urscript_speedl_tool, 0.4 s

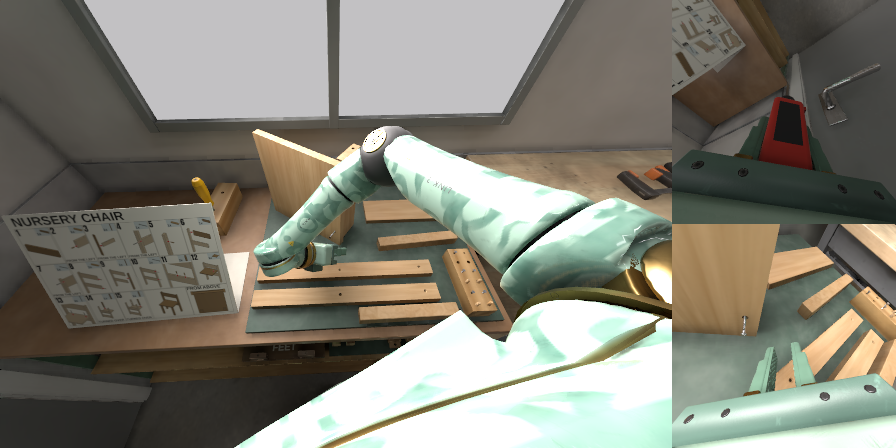R 6 532 343, 62 64 46, 78 -45 -43, 21. L -810 207 29, -19 96 19, -68 1 -74, 42. Base. Head -27 50. Camera 611, 0 77 64, 100 0 0

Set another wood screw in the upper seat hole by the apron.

speedl(in_tool([-0.051, 0.209, 0.083, 0.17, -0.75, -0.36]), a=5) # right
rq_move(206) # right
speedl(in_tool([0.000, 0.000, 0.000, 0.00, 0.00, 0.00]), a=5) # left
rq_move(181) # left
set_base([0.000, 0.000, 0.000])
set_head([0.00, 0.00])
